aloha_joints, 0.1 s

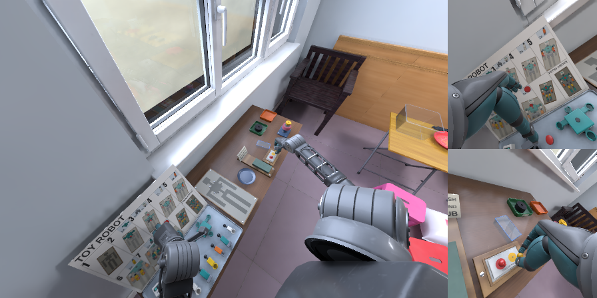R joints -39 30 43 99 28 -52 31, 247 -699 56, -1 1 -100, 58 -81 -1, 4, tips 15 33 124, 16 57 125, 7 45 64, -10 42 58. L joints 15 10 -55 122 -13 -101 53, 389 -17 179, 0 0 -100, -100 0 0, 96, tips 15 12 123, 21 -106 124, 4 -106 125, -13 -107 122. Torso joints 357. Base. Camera 202 -61 813, 34 -49 -80, -82 -57 0
[0.256, 0.178, -0.965, 2.126, -0.224, -1.754, 0.918, 1.00, 0.015, 0.012, 0.123, 0.021, -0.106, 0.124, 0.004, -0.106, 0.125, -0.013, -0.107, 0.122, -0.678, 0.523, 0.748, 1.724, 0.482, -0.913, 0.536, 0.04, 0.015, 0.033, 0.124, 0.016, 0.057, 0.125, 0.007, 0.045, 0.064, -0.010, 0.042, 0.058, 0.357, 0.000, 0.000, 0.000]

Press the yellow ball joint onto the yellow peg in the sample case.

[0.256, 0.178, -0.965, 2.126, -0.224, -1.754, 0.918, 1.00, 0.015, 0.012, 0.123, 0.021, -0.106, 0.124, 0.004, -0.106, 0.125, -0.013, -0.107, 0.122, -0.655, 0.522, 0.724, 1.707, 0.460, -0.906, 0.545, 0.00, 0.016, 0.039, 0.122, 0.017, 0.051, 0.123, 0.007, 0.045, 0.064, -0.010, 0.042, 0.058, 0.357, 0.000, 0.000, 0.000]
